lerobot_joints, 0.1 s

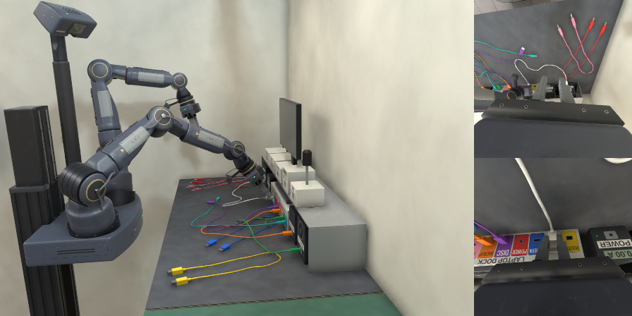R joints -51 78 -44 59 11 32 31, 667 104 41, 58 0 -82, -1 100 0, 15. L joints 52 -10 41 102 -6 65 -23, 397 311 275, 30 -7 -95, 20 98 0, 24. Torso joints 455. Base. Camera 447 -1372 521, 7 97 -22, 100 -8 -4
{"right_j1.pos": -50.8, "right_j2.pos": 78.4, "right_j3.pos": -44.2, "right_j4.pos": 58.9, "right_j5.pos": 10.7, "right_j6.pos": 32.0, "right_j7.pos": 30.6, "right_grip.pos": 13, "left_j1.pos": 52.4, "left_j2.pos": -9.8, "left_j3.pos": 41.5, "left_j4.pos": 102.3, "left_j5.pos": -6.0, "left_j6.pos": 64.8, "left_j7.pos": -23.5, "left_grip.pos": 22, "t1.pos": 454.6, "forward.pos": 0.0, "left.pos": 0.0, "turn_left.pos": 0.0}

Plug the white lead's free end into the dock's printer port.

{"right_j1.pos": -49.7, "right_j2.pos": 79.8, "right_j3.pos": -45.4, "right_j4.pos": 56.1, "right_j5.pos": 12.6, "right_j6.pos": 32.2, "right_j7.pos": 29.4, "right_grip.pos": 0, "left_j1.pos": 52.5, "left_j2.pos": -9.6, "left_j3.pos": 41.6, "left_j4.pos": 102.1, "left_j5.pos": -6.2, "left_j6.pos": 64.9, "left_j7.pos": -23.3, "left_grip.pos": 22, "t1.pos": 454.2, "forward.pos": 0.2, "left.pos": 0.1, "turn_left.pos": 0.0}
